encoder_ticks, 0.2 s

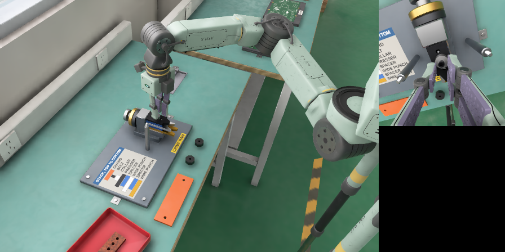R joints 44 103 -81 99 -75 96 69, 725 61 125, 0 0 -100, -22 -97 0, 17. Torso joints 614. Base. Camera 344 685 806, 28 -64 -71, -89 -46 6
2552,3223,1125,3174,1191,3145,2838,17,614,0,0,2048

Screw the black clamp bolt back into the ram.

2552,3199,1146,3175,1171,3169,2481,17,614,0,0,2048
